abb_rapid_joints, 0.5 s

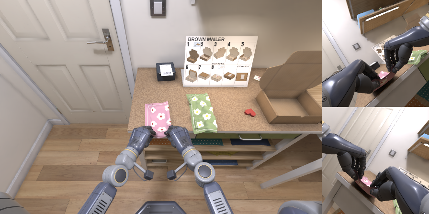R joints 1 -23 -15 103 75 -13 -77, 434 -33 877, 59 35 -73, 70 24 67, 0, tips 16 38 125, 23 51 126, 4 51 126, -13 47 122, -28 49 110. L joints -27 -22 4 104 46 -4 -39, 433 38 875, 58 -35 -74, -70 24 -67, 0, tips 15 -40 125, 22 -52 126, 4 -51 127, -13 -47 122, -28 -49 109. Torso joints 624. Base. Head 0 51. Camera 107 0 1479, 63 0 -78, 0 -100 0
T_ROB_R: MoveAbsJ [1.3,-22.5,-14.6,103.4,74.9,-12.6,-76.7], vmax, fine, tool0;
T_ROB_R: g_MoveTo 0.0;
T_ROB_R: Set_thumb [15.7,37.9,125.1];
T_ROB_R: Set_index [22.9,51.4,125.8];
T_ROB_R: Set_middle [3.9,50.8,126.4];
T_ROB_R: Set_ring [-12.7,47.0,122.1];
T_ROB_R: Set_little [-28.0,48.9,109.6];
T_ROB_L: MoveAbsJ [-26.9,-22.0,4.1,103.8,46.2,-3.6,-39.1], vmax, fine, tool0;
T_ROB_L: g_MoveTo 0.0;
T_ROB_L: Set_thumb [14.9,-40.2,124.8];
T_ROB_L: Set_index [22.0,-52.3,126.0];
T_ROB_L: Set_middle [4.1,-51.1,126.8];
T_ROB_L: Set_ring [-12.9,-47.4,121.7];
T_ROB_L: Set_little [-28.1,-49.3,109.3];
Set_torso [623.9];
Set_base [0.0,0.0,0.0];
Set_head [0.0,51.1];

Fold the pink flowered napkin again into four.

T_ROB_R: MoveAbsJ [30.1,-28.3,-36.4,121.9,25.4,-38.9,-33.8], vmax, fine, tool0;
T_ROB_R: Set_thumb [16.7,58.4,117.3];
T_ROB_R: Set_index [20.1,40.9,121.7];
T_ROB_R: Set_middle [4.6,43.8,123.0];
T_ROB_R: Set_ring [-12.7,46.8,122.0];
T_ROB_R: Set_little [-27.9,48.8,109.6];
T_ROB_L: MoveAbsJ [6.0,-22.9,-19.5,122.3,19.4,-35.3,-17.2], vmax, fine, tool0;
T_ROB_L: Set_thumb [16.8,-59.9,116.8];
T_ROB_L: Set_index [20.0,-41.6,121.8];
T_ROB_L: Set_middle [4.4,-43.0,122.8];
T_ROB_L: Set_ring [-12.9,-47.9,121.6];
T_ROB_L: Set_little [-28.0,-49.9,109.3];
Set_base [0.0,-0.2,0.0];
Set_head [0.0,50.9];
